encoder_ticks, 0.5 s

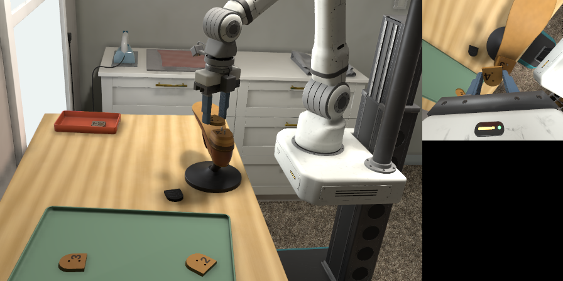R joints -29 7 111 0 61 85, 438 212 212, 1 0 -100, -82 -57 -1, 44. Torso joints 422. Base. Camera 637 1257 653, -17 -89 -43, -99 15 7
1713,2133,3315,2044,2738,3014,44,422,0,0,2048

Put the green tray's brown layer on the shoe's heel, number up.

1721,2094,3402,2041,2690,3278,36,422,0,0,2048
